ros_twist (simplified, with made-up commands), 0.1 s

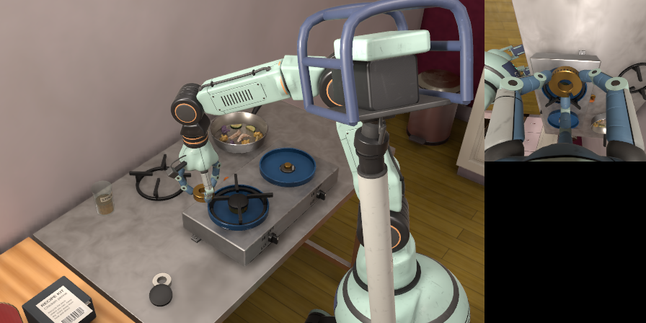R 395 91 216, -7 -2 -100, 73 -68 -4, 47, tips 0 -31 146, 28 16 146, -27 16 146. Base. Camera -163 1000 1137, 35 -71 -62, -90 -44 -1

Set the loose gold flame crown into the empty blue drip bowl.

twist: {linear: {x: -0.020, y: -0.159, z: 0.042}, angular: {x: -0.06, y: 0.00, z: -1.06}}
gripper: {position: 0.032}
thumb: {thumb_x: 0.000, thumb_y: 0.000, thumb_z: 0.000}
index: {index_x: 0.000, index_y: 0.000, index_z: 0.000}
middle: {middle_x: -0.005, middle_y: -0.010, middle_z: 0.005}
cmd_vel: {linear: {x: 0.000, y: 0.000}, angular: {z: 0.00}}
